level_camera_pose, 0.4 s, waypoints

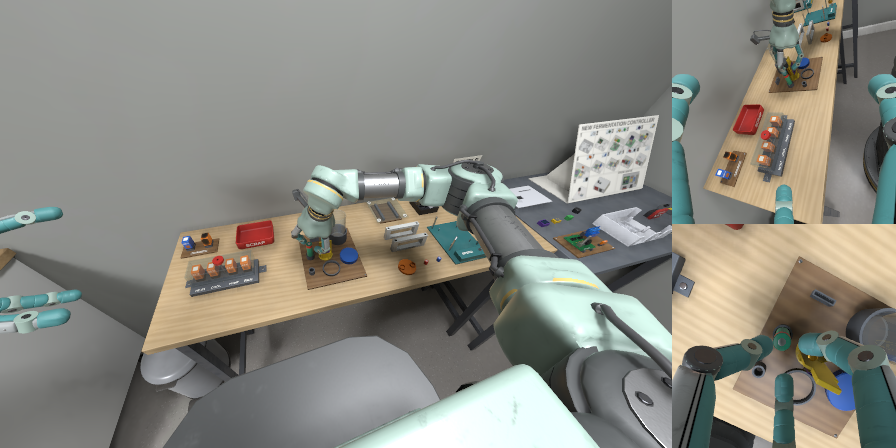R -71 487 434, -23 94 24, 96 17 23, 32, tips 0 -19 147, 20 11 147, -25 15 146. L -372 259 167, 70 42 58, 67 -9 -74, 142, tips 0 82 147, 71 -41 147, -71 -41 147. Base. Camera 582, 0 70 72, 100 0 0
R482622358477594524596517523032t500500500i500500500m500500500 L407565292570542558567491426142t500500500i500500500m500500500 B500500500

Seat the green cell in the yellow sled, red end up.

R482624358477594524595517525032
